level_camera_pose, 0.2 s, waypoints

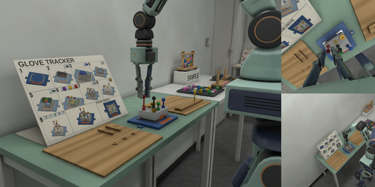R 14 202 932, 0 100 -1, 82 0 58, 23. Base. Camera 1147, 0 22 98, 100 -1 0
R504551483500600499582500558023 B500500500

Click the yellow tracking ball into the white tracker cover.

R509543488500600501582499558028 B500501500
